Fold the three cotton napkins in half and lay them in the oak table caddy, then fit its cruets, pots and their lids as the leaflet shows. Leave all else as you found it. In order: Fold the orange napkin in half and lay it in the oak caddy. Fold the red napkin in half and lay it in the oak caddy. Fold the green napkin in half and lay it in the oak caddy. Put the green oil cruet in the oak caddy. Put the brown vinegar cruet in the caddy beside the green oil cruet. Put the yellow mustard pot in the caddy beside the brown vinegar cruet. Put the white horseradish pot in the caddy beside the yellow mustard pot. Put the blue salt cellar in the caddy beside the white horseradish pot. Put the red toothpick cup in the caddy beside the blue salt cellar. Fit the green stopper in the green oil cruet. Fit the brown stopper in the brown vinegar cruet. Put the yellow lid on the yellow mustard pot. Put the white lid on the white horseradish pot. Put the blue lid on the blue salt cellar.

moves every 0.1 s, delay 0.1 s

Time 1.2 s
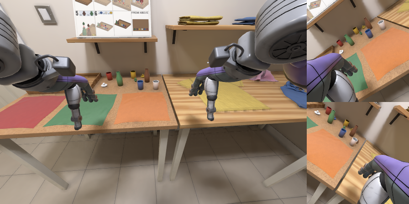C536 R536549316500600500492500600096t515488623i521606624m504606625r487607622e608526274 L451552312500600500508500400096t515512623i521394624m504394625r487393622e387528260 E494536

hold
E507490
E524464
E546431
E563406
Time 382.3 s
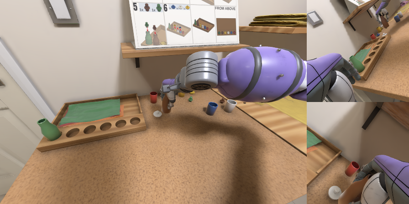C536 R511565340496599516470483594035t515520624i524569625m506569625r490543556e595525296 L386568265516594531457534417051t515486624i521420625m504420625r487419622e390531163 E483536

R463499486500497500500
R463499486500497500500
R462499487500497500500
R462499487500497500500e465492514
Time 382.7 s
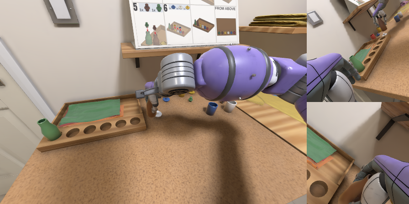C536 R495565333495599516466483593035t515520624i524569625m506569625r490543556e582524304 L386568265516594531457534417051t515486624i521420625m504420625r487419622e390531163 E483536

R462499487500497500500e463492512
R463499488500497501500
R463499489500497501500
R462499489500497500500
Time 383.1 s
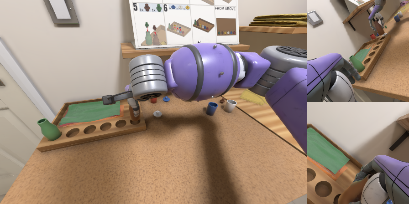C536 R478565328494599516462483591035t515520624i524569625m506569625r490543556e566522309 L386568265516594531457534417051t515486624i521420625m504420625r487419622e390531163 E483536

R461500489
R461501490500498500500
R461501491500497500500
R462501492
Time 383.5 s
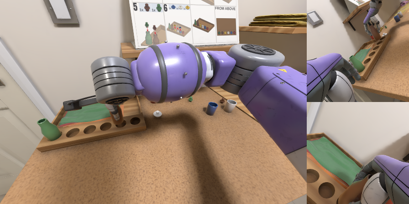C536 R462565323494599515459483590035t515520624i524569625m506569625r490543556e549521311 L386568265516594531457534417051t515486624i521420625m504420625r487419622e390531163 E483536

R461502492501498501500
R461502492501498501500
R462502493500498501500
R461502493500498500500
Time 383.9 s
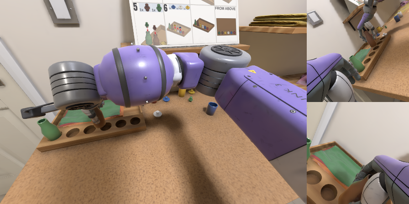C536 R445566319493599516457483588035t515520624i524569625m506569625r490543556e533522310 L386568265516594531457534417051t515486624i521420625m504420625r487419622e390531163 E483536

R462504493500498500500
R463505492501497501500
R470507494
R477508496
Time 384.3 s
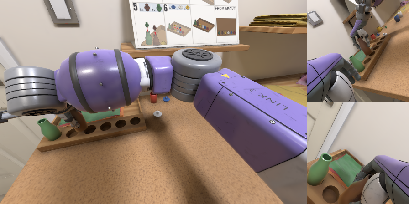C536 R429567316493599515454483587035t515520624i524569625m506569625r490543556e518523305 L386568265516594531457534417051t515486624i521420625m504420625r487419622e390531163 E483536

R485507498500499500500
R491505498
R496502499
hold
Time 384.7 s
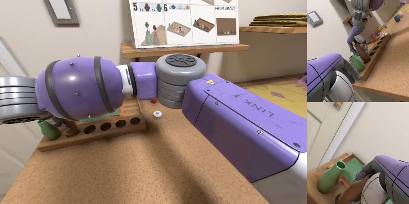C536 R422570315493599515452483586035t515520624i524569625m506569625r490543556e512525302 L386568265516594531457534417051t515486624i521420625m504420625r487419622e390531163 E483536

hold
hold
R500500501
R499501501499500499500
R499503501498500498500
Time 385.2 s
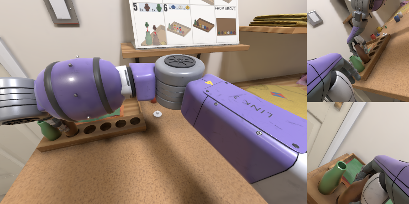C536 R421571315492599515453483586035t515520624i524569625m506569625r490543556e511525302 L386568265516594531457534417051t515486624i521420625m504420625r487419622e390531163 E483536

R499505501499500498500
R499507501
R500508500
R500509500
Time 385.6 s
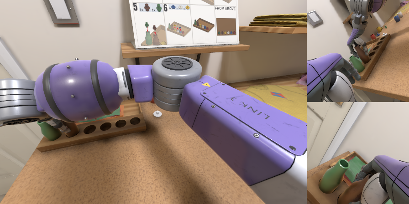C536 R421573315495599514452485587035t515520624i524569625m506569625r490543556e510525302 L386568265516594531457534417051t515486624i521420625m504420625r487419622e390531163 E483536

R500510500
R500508500
R500506500
R500504500
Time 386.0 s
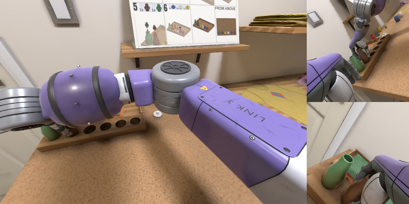C536 R421577315495599514452485587035t515520624i524569625m506569625r490543556e510528302 L386568265516594531457534417051t515486624i521420625m504420625r487419622e390531163 E483536

R500503500
hold
hold
Rt501511498i499495499m500495499
Rt501500500i500499500m500499500
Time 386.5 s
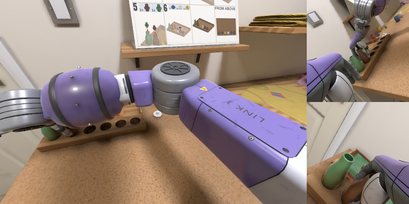C536 R421577315494599514452485587035t515520624i524569625m506569625r490543556e510528302 L386568265516594531457534417051t515486624i521420625m504420625r487419622e390531163 E483536

Rt500499500i500501500m500501500
Rt500498500i500501500m500501500
Rt500498500i500502500m500502500
Rt500497500i500502500m500502500
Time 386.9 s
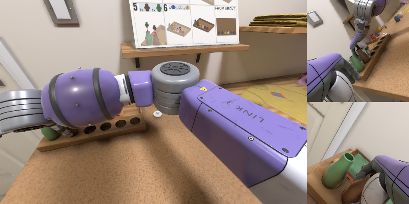C536 R421578315495599514452485587039t515517624i524571625m506571625r490543556e510528302 L386568265516594531457534417051t515486624i521420625m504420625r487419622e390531163 E483536

Rt500493500i500510500m500510500r500499504
Rt500492500i500512500m500512500r500499505
Rt500494500r500499505
Rr500499505
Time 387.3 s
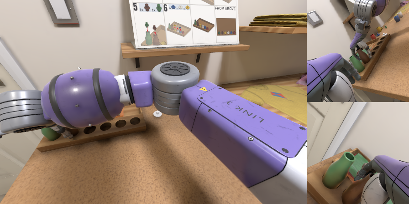C536 R421578315495599514452485587056t515510624i524581625m507582625r490542560e510528302 L386568265516594531457534417051t515486624i521420625m504420625r487419622e390531163 E483536

Rr500499505
Rr500499504
hold
hold
R501499501499500500500i500502500m500501500r500500501
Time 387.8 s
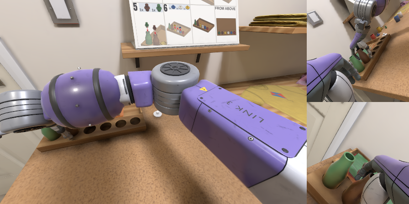C536 R421578315495599514452485587061t515509624i524584625m507584625r490541565e510528302 L386568265516594531457534417051t515486624i521420625m504420625r487419622e390531163 E483536

R502498501t500498500i500503500m500503500
R504495503t500497500i500504500m500504500
R507493504t500498500i500502500m500502500
R512490505500500501500t500495500i500505500m500505500
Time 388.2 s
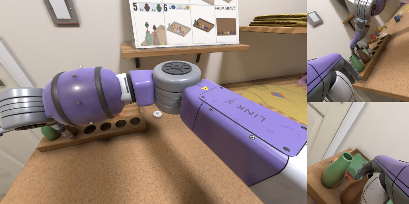C536 R422577316494599513452486587065t515507624i524587625m507587625r490541566e511528302 L386568265516594531457534417051t515486624i521420625m504420625r487419622e390531163 E483536

R517488506501500502500t500497500i500502500m500502500
R521486507t500496500i500504500m500504500
R525486507501501501500i500502500
R530486507501502501500
